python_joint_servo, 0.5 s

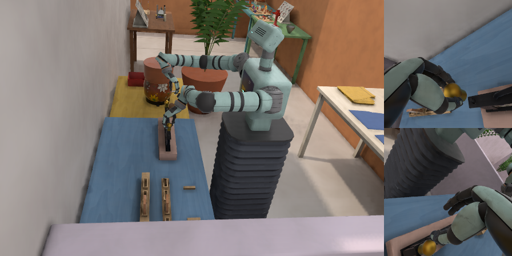R joints 47 58 -32 80 160 -133 -43, 429 -296 255, -3 6 -100, -55 83 7, 42, tips 13 12 105, 18 67 105, 3 66 105. L joints 91 30 -93 100 91 -107 155, 474 35 220, -1 1 -100, -89 -46 1, 23, tips 13 -21 104, 19 -56 105, 4 -56 105. Torso joints 367. Base. Camera 595 1384 1113, -15 -82 -55, -99 12 9
right.servo_j([0.827, 1.009, -0.561, 1.403, 2.791, -2.319, -0.758])
right.gripper.move(0.042)
right.move_thumb(0.013, 0.012, 0.105)
right.move_index(0.018, 0.067, 0.105)
right.move_middle(0.003, 0.066, 0.105)
left.servo_j([1.590, 0.526, -1.618, 1.741, 1.592, -1.863, 2.702])
left.gripper.move(0.023)
left.move_thumb(0.013, -0.021, 0.104)
left.move_index(0.019, -0.056, 0.105)
left.move_middle(0.004, -0.056, 0.105)
torso.move(0.367)
base.move(0.000, 0.000, 0.000)

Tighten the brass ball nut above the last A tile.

right.servo_j([1.027, 0.891, -0.776, 1.171, 2.803, -2.477, -0.955])
right.move_thumb(0.013, 0.011, 0.105)
right.move_middle(0.003, 0.067, 0.105)
left.servo_j([1.547, 0.497, -1.637, 1.720, 1.533, -1.841, 2.712])
left.gripper.move(0.008)
left.move_thumb(0.015, -0.042, 0.098)
left.move_index(0.017, -0.041, 0.100)
left.move_middle(0.004, -0.048, 0.102)
torso.move(0.366)
